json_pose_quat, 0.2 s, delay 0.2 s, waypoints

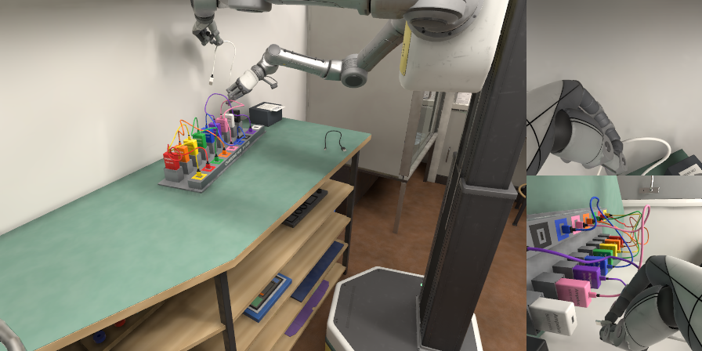R 770 -247 983, 78 16 -60, -15 99 7, 0, tips 17 39 135, 18 58 136, 7 47 80, -11 44 71. L 782 -218 1204, -22 -53 -82, -93 38 0, 0, tips 19 -48 124, 19 -59 125, 7 -48 68, -11 -47 60. Base. Camera 151 986 1373, 32 -82 -48, -94 -34 -4
{"right": {"position": [0.770, -0.247, 0.983], "rotation": [0.443, -0.053, 0.893, 0.064], "gripper": 0.000, "thumb": [0.017, 0.039, 0.135], "index": [0.018, 0.058, 0.136], "middle": [0.007, 0.047, 0.080], "ring": [-0.011, 0.044, 0.071]}, "left": {"position": [0.782, -0.218, 1.204], "rotation": [0.250, 0.533, -0.791, 0.166], "gripper": 0.000, "thumb": [0.019, -0.048, 0.124], "index": [0.019, -0.059, 0.125], "middle": [0.007, -0.048, 0.068], "ring": [-0.011, -0.047, 0.060]}, "base": [0.000, 0.000, 0.000]}

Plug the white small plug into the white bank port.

{"right": {"rotation": [0.442, -0.045, 0.893, 0.066], "gripper": 0.001, "thumb": [0.022, 0.076, 0.116], "index": [0.025, 0.023, 0.115], "middle": [0.007, 0.047, 0.076], "ring": [-0.011, 0.044, 0.067]}, "left": {"position": [0.782, -0.218, 1.203], "thumb": [0.024, -0.080, 0.102], "index": [0.026, -0.029, 0.101]}}
